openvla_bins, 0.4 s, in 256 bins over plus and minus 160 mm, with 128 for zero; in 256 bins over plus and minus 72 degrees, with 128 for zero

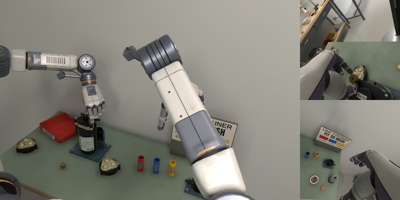R 66 42 717, -6 86 52, 67 -35 66, 96, tips 15 -12 123, 21 106 124, 4 106 125, -13 107 122, -28 104 102. L -243 76 1130, -6 85 52, -41 -49 77, 14, tips 14 -27 124, 15 -67 125, 6 -44 74, -10 -40 66, -21 -39 60. Camera 875, 6 -85 -52

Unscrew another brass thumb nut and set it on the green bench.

128 128 128 128 128 128 255 128 128 128 128 128 128 128 128 128 128 128 128 128 128 128 128 132 130 124 180 159 21 129 125 128 128 131 128 128 128 128 128 128 128 128 128 128
